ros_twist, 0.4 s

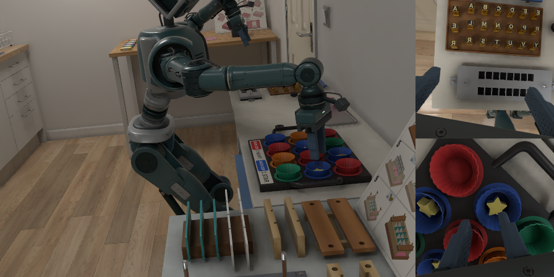R 422 -663 927, 8 -4 -100, -58 -82 -1, 35. L 336 299 1069, 37 -6 -93, -16 -99 1, 110. Base. Camera 174 -1753 1403, -3 94 -35, 100 -1 -10

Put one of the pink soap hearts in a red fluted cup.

right_twist: {linear: {x: 0.060, y: 0.206, z: 0.008}, angular: {x: 0.00, y: 0.03, z: 0.37}}
right_gripper: {position: 0.035}
left_twist: {linear: {x: 0.000, y: 0.000, z: 0.000}, angular: {x: 0.00, y: 0.00, z: 0.00}}
left_gripper: {position: 0.110}
cmd_vel: {linear: {x: 0.000, y: 0.000}, angular: {z: 0.000}}
